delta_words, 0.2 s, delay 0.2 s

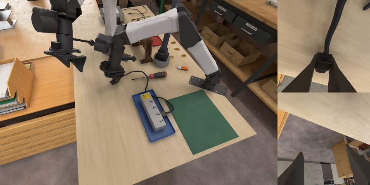R -302 415 432, -20 86 -48, 90 -3 -43, 75. L -123 521 449, -35 91 -23, 57 1 -82, 25. Camera 553, -1 82 57, 100 1 0

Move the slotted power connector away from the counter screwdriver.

R left 34 down 11 away 37 tipaway 1 cw 9 tipright 1 close 1 L left 8 down 21 away 1 tipaway 1 tipleft 1 open 25
